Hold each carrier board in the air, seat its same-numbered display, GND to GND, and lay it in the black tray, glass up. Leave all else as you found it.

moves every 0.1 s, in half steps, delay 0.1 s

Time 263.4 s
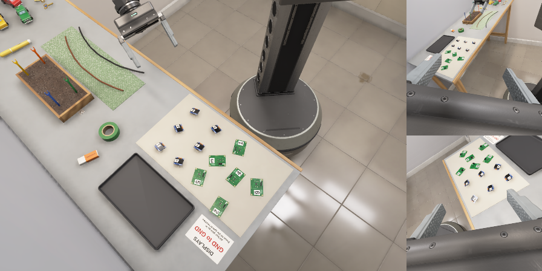C563 R461640381548556432415512450110e449558475 L616609348407534516529538588110e721610380

hold
R500496500 L500496500
R500484500e500484500 L500484500e500484500
R500468500e500468500 L500468500e500468500
R501454502e501456502 L501454502e500456500
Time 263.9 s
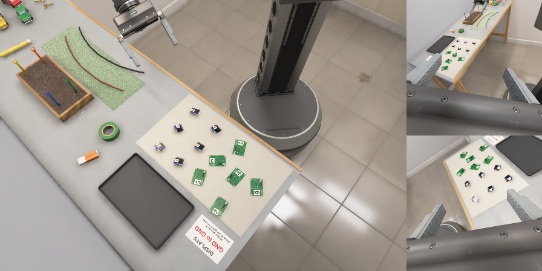C563 R461638381548556432415512450110e449557475 L615607347407534516529538588110e721609380

R501444502e505450504 L501444502e499450498
R500448500e504452503 L500448500e499452498
R500456500e500458500 L500456500e500458500
R500460500e499460498 L500462500e500460500
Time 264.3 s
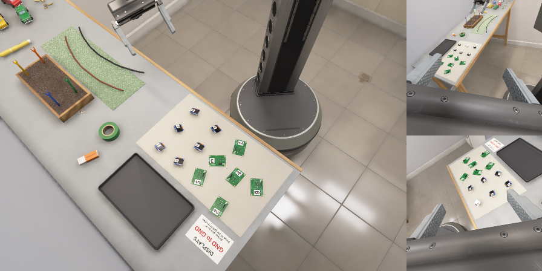C563 R461628382548556432414512450110e450547476 L616596348407534516529538588110e721599380

R500458500e499458498 L500458500e500458500
R500458500e499458498 L500458500e500458500
R500458500e499458498 L500458500e500458500
R500460500e499460498 L500460500e501458502
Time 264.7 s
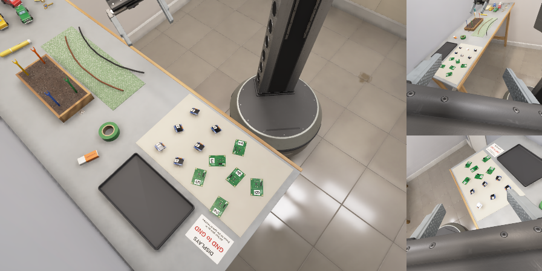C563 R461619381548556432414512450110e450539476 L616588348407534516529538588110e721590380

R500468500e496464497 L500468500e501464502
R500482500e494478497 L500482500e501476502
hold
hold
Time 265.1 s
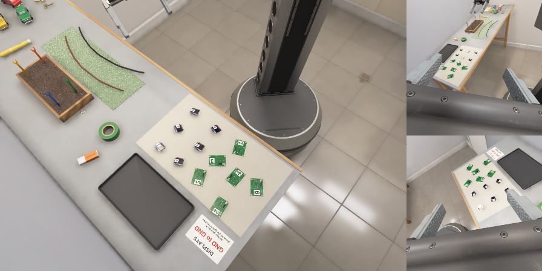C563 R461614381548556432415512450110e449531475 L616582348407534516529538588110e721583380

hold
hold
hold
R509508491500502500500 L488510500502498499500
R519522476498506501460 L472524495502494499460
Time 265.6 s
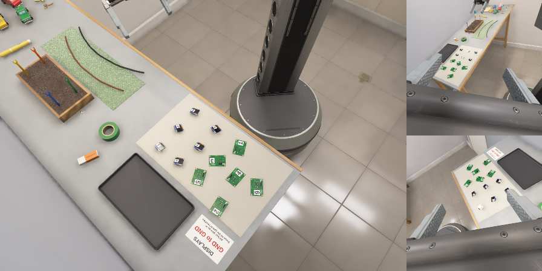C563 R461614381548556432414512450110e448532475 L615583348407534516529538588110e720584380

R531538456499512503460 L450542488504490500460
R541552441499516503460 L432556484506488499460
R548560433500518504468 L420568482508486498500
R550562432498520505500 L417570481508484498460
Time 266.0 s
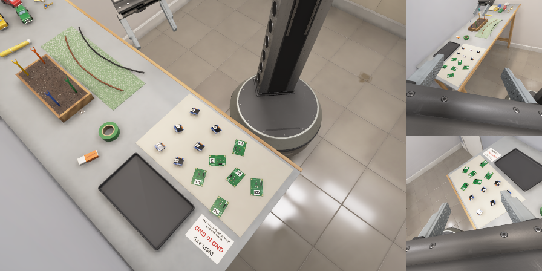C563 R467621374542556429411511456083e445537470 L606590346407534512524535590096e716589378

R550562432498520505500 L418570483508484498469
R551564431497520504500 L418570483508484498500
R551562431497518504500 L420568482508484498500
R549564430500518504500 L419570480508484498500
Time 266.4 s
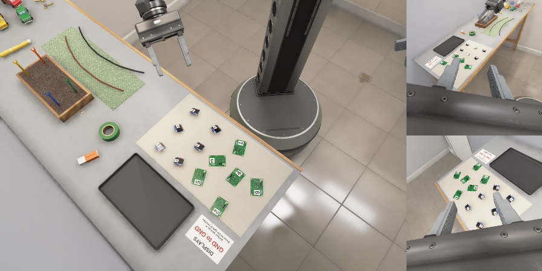C563 R477634359530556423406508468065e438552455 L589605342406535504515529594050e704599373

R547564431500518504500 L420570482508484498500
R550566432500520504500 L418570483506484499500
R550566432498520505500 L418570483507484501500
R548566433498518505500 L418570483507484501500
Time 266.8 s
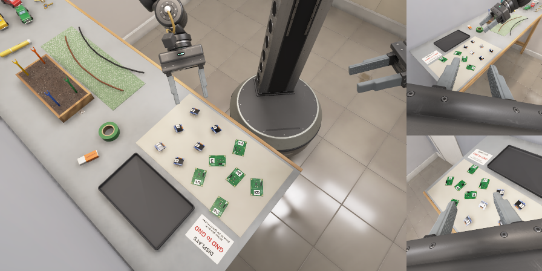C563 R489649343517557420402505482065e437576433 L570621338407536495504523597050e686610371

R545566432500518504500 L417568481507484501500
R543568433500516504500 L417568481508484498500
R542568434500516504500 L417570481508484498500
R536566441500514504500 L420568482507486501500
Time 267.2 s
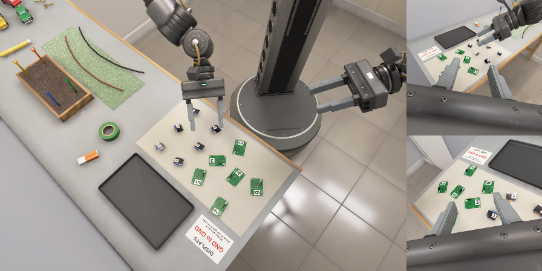C563 R497661331507557418400502493065e442591420 L555633335408537489495518598050e674617371

R525554454499510503500 L420566482505486502500
R513538470 L425562484505486502500
R504520486500502500500 L439546488504488500500
R501506497 L457532492
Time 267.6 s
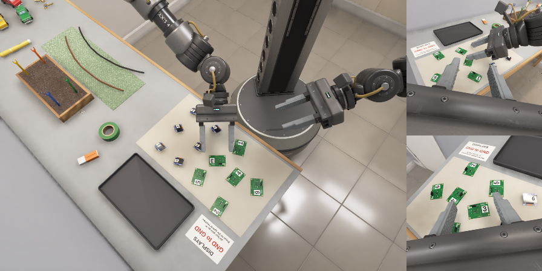C563 R502673321500557418400500500065e450604410 L539647331409537482486513598050e657623374

L478514494500496500500
hold
hold
hold
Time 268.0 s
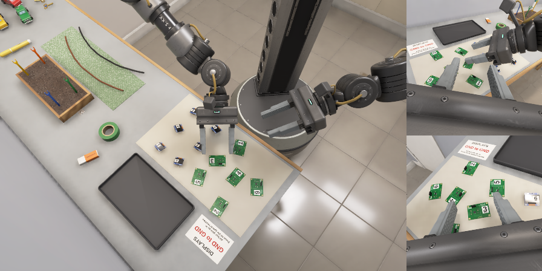C563 R502673321500557418400500500065e450605409 L533651330409537480483512598050e651623375

hold
R499506498
R500516496
R502530492e511514487
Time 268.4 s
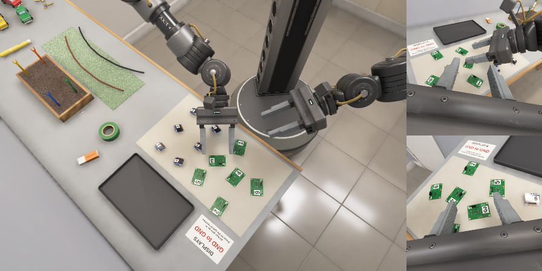C563 R502674320500557418400500500065e450605409 L533651330409537480483512598050e651624375

R501540490
R500540491
R500534496
R499524498
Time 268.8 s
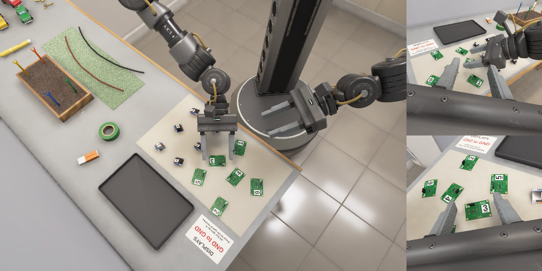C563 R502681319500557418400500500065e453609407 L533651330409537480483512598050e651624375

R502516499
hold
R500502500
hold
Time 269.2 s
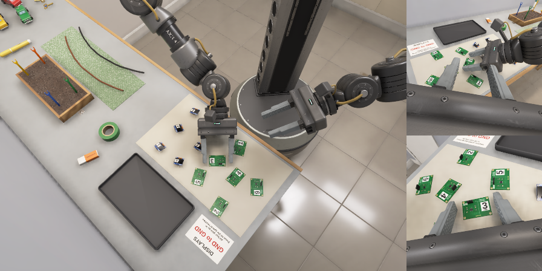C563 R503685318500557418400500500065e455611406 L533651330409537480483512598050e651624375

R500500500500500500460
R500500500500502500460
R500500500500502500460
hold
R500500500500498500460
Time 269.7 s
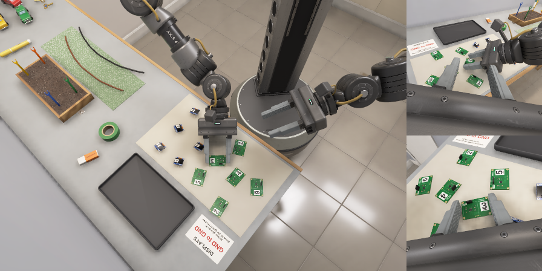C563 R502685318499557418400500501049e455611406 L533651330409537480483512598050e651624375

R500500500500498500490
R501490502500500500490
R501474502500500500490
R508446507498498496500
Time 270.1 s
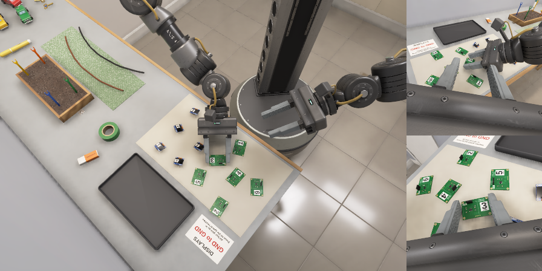C563 R502684318500557418400500500049e454611407 L533651330409537480483512598050e651624375

R516420516498494492500
R528402526494490485500
R541398534493484479500
R554406537490482473500
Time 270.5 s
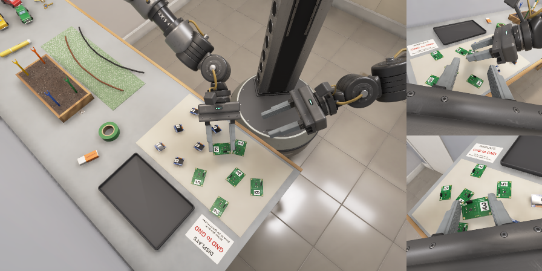C563 R508664323511554416401509493049e447601412 L533651330409537480483512598050e651624375

R562420535491480471500
R559444520492482473500
R546474497496488480500
R529496486499494489500
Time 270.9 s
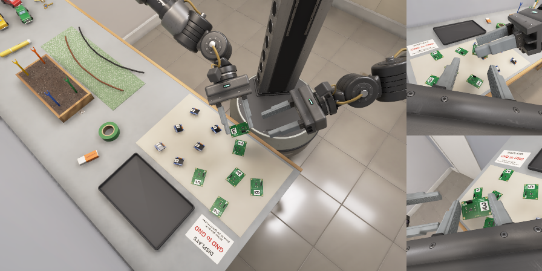C563 R518653328528546416405525482049e445597415 L533651330409537480483512598050e651624375

R514502488
hold
R501498502
hold
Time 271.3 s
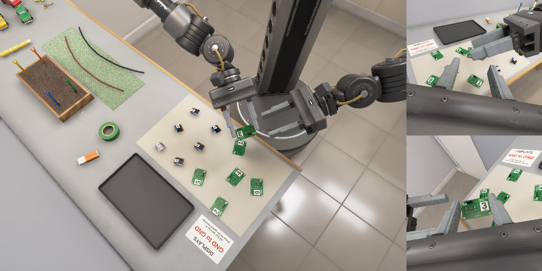C563 R521653326530546416406528481049e446598413 L533651330409537480483512598050e651624375

L500500500
L495504498
L485508497
L469514494502500499500
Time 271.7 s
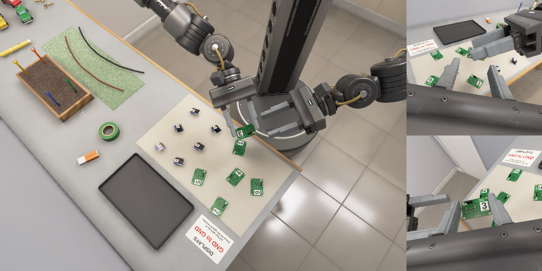C563 R521653326530546416406527481049e446598413 L532651330409537480483512598050e650624375

L457518492
L454518491
L461516492500498500500
L473512492
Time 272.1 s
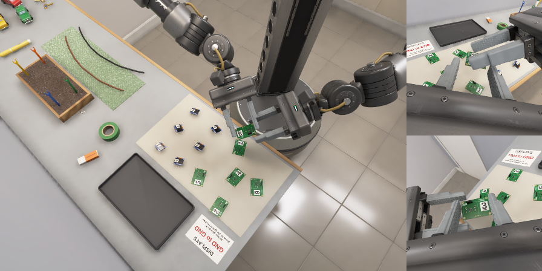C563 R521653326530546416406527481049e446598413 L524655328409537480483511598050e641622376

L485508497
L493502499
hold
hold
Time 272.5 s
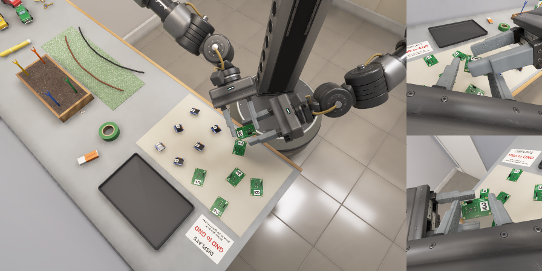C563 R521653326530546416406527481049e446598413 L521656328410537480482511598050e636621376

L502500499500500500460
L502500499500500500460
L502500499500500500460
hold
L501500497500500500465
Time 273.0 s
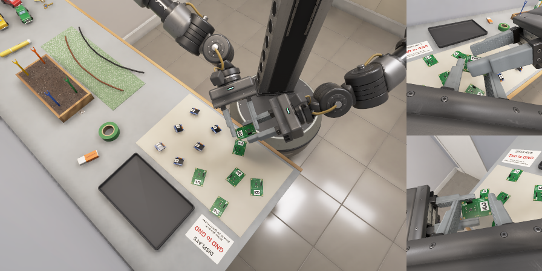C563 R521653326530545416406527481049e446598413 L521656328410537480483511598034e635620376

hold
R501500502500500500512
L502500499
hold
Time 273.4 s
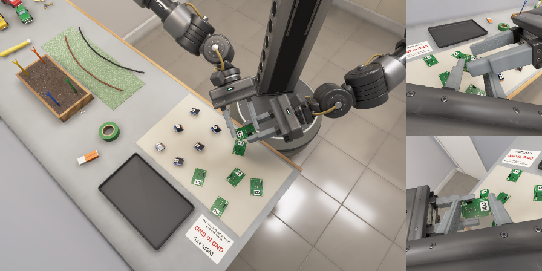C563 R521653326530545416406527481051e446598413 L521656328409537480483511598034e635620376

hold
R499498503
R497492515504500500500
R491486530510502497500
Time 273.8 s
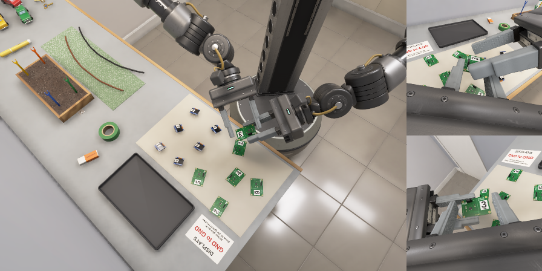C563 R520652327530546417406528481061e445597414 L521656327410537480483511598034e635620376

R484486550519508497500
R477492563525516500481
R472510561525524504500
R469528549520528507500e499492498
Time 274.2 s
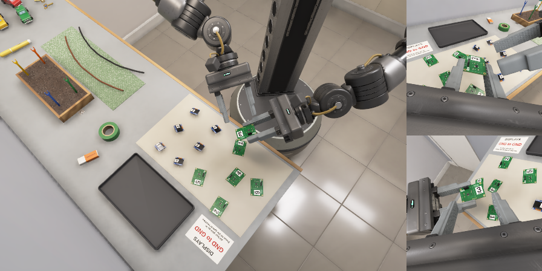C563 R517650337524557421405530492057e442591418 L521656328409537480483511598034e635620376

R471542534516532509500
R469548523514534513500
R468554517510534515500
R469554510509534516500
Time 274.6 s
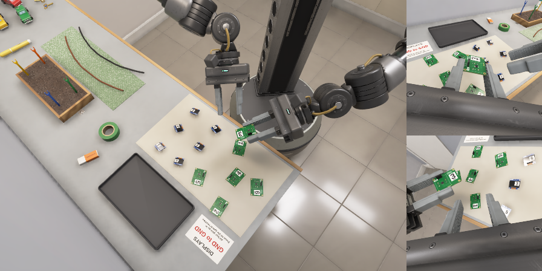C563 R510660344499566425404521520042e444595415 L521656327410537480483511598034e635620376

R473546505507528512500
R480534497503520510500
R485528497502516508500e523534479
R485528497502516508500e530520447
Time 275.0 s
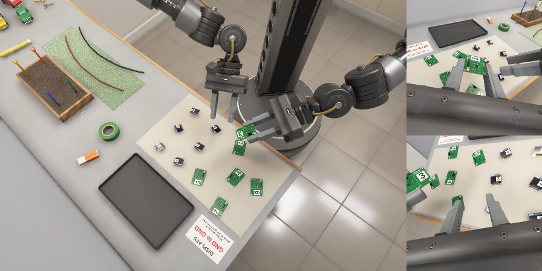C563 R505668344484568429407514534042e447601412 L521656327410537480483511598034e635620376

R481528494501516511500e539492417
R474524485500516512500e537472409
R472524481498516513500e534478429
R472524481498516513500e529494452
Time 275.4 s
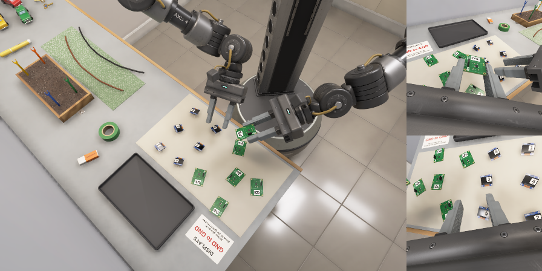C563 R501673343472567431411508545042e454601399 L521656327410537480483511598034e635620376

R463524474494516515500e531500456
R448522458488516520500
R451512452485510519500
R464502458487504514500
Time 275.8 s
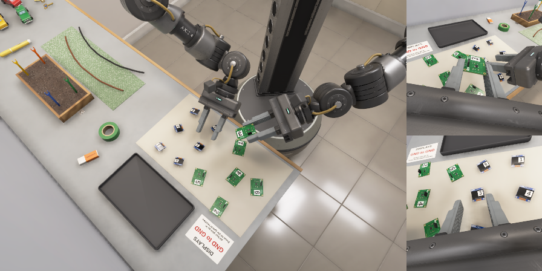C563 R492678336457559431416501554042e460600389 L521656328410537480483511598034e635620376

R480496477490500507500
R492496493
hold
hold
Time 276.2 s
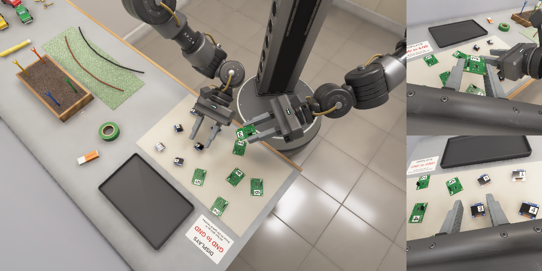C563 R488678331454552428416500554042e465597382 L521656327409537480483511598034e635620376

hold
R499508498
R497514495
R493522492
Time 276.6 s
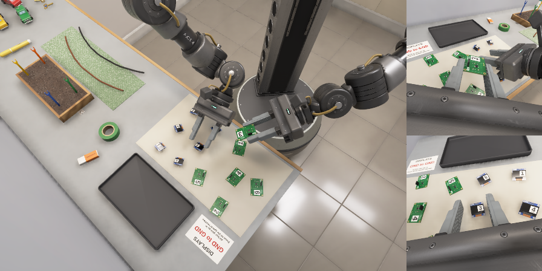C563 R488679331454553429416500554042e465597383 L521656327409537480483511598034e635620376

R493526490
R494524494
R498516496
hold
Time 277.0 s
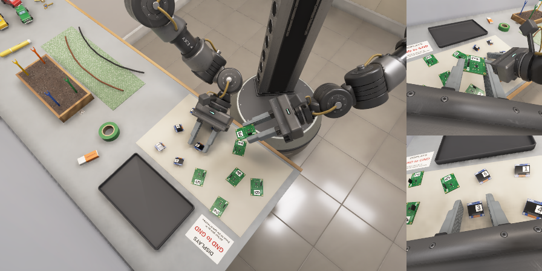C563 R487684329454553429416500554042e463603387 L521656327410537480483511598034e635620376

hold
hold
R500500500500500500460
R500500500500500500460
R500500500500500500461
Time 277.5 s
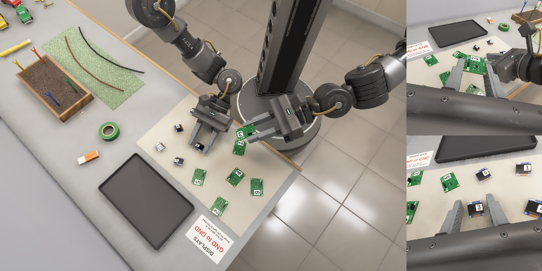C563 R487684329454553428416500554039e464603387 L521656327410537480483511598034e635620376

hold
hold
hold
R500490500
R503474501
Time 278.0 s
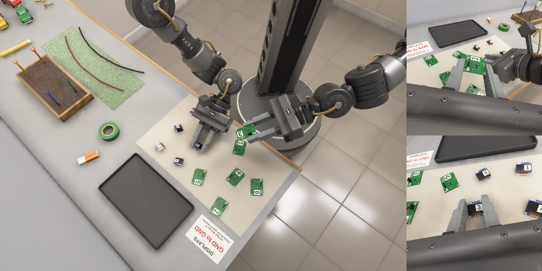C563 R487684329454553428416500554026e463603387 L521656327410537480483511598034e635620376

R511452499501494497500
R521428497501484493500
R533416498501476490500
R542414498502470487500
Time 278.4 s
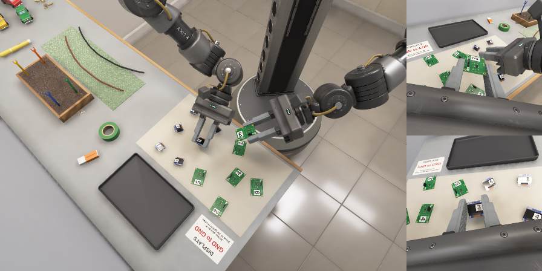C563 R491671329463555425411503546026e458593389 L521656327409537480483511598034e635620376

R545422496503466485500e433466586
R546428493503464485500
R545438496505464484500
R548446497508466485500
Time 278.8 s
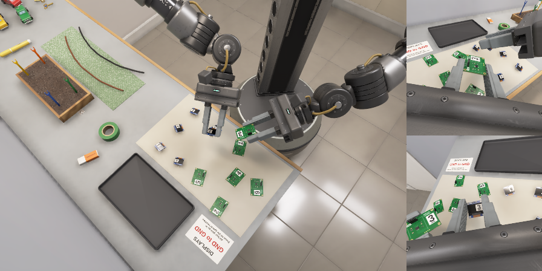C563 R499657328484558420404511527026e449588401 L521656328410537480483511598034e635620376

R548454497508466486500
R550460496508464486500
R550466496508464486500
R550470496509466488500
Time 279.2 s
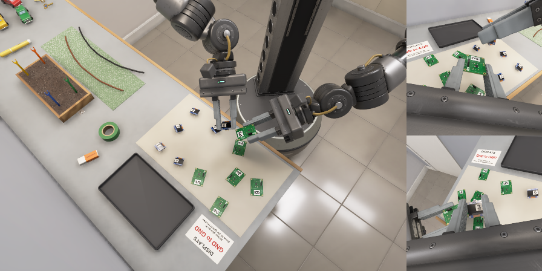C563 R509648327510563423402519503026e445579405 L521656327409537480483511598034e635620376

R549482494510468490500
R546496493509470491500
R540510494507478492500
R528518496504488495500
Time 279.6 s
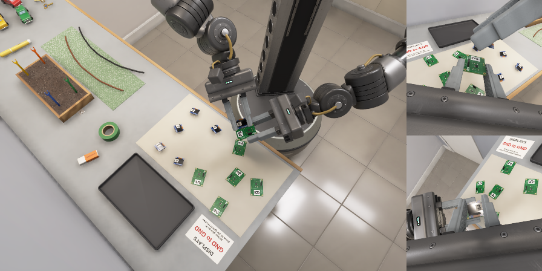C563 R519645326530566431405527484026e445576404 L521656327409537480483511598034e635620376

R515518499502494499500
hold
hold
hold
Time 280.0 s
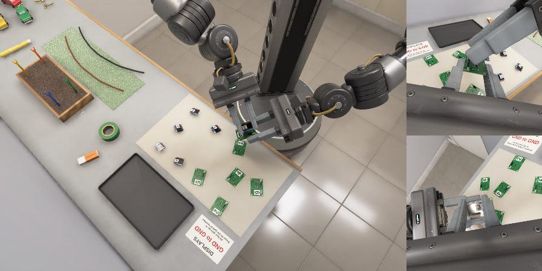C563 R522648325534567434406528480026e446578402 L521656327410537480483511598034e635620376

R502502499493504504500
R504504498490506507500
R504508500492504507500
R503508501496502502500
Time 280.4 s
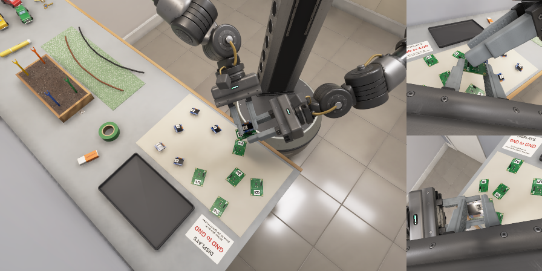C563 R522649325530565430405524481026e447579401 L521656327410537480483511598034e635620376

R503508501 L499498503500500500500
Re503496494
R502504499
R502504499
